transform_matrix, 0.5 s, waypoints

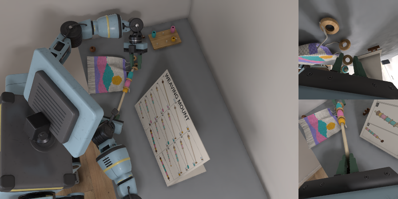R 401 168 48, 32 63 -70, 89 -45 1, 10. L 538 426 48, -11 -71 -69, 83 -45 33, 30. Base. Camera 407 -418 1440, 11 42 -90, 98 -18 3
right matrix: 0.314 0.892 0.324 0.401 0.631 -0.451 0.631 0.168 0.710 0.006 -0.704 0.048; gripper: 0.010
left matrix: 0.552 0.827 -0.108 0.538 0.537 -0.452 -0.712 0.426 -0.638 0.335 -0.694 0.048; gripper: 0.030
base: 0.000 0.000 0.000

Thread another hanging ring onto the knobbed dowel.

right matrix: 0.312 0.896 0.315 0.401 0.634 -0.443 0.634 0.169 0.708 0.002 -0.706 0.047; gripper: 0.000
left matrix: 0.552 0.827 -0.108 0.533 0.538 -0.452 -0.712 0.420 -0.637 0.335 -0.694 0.062; gripper: 0.000
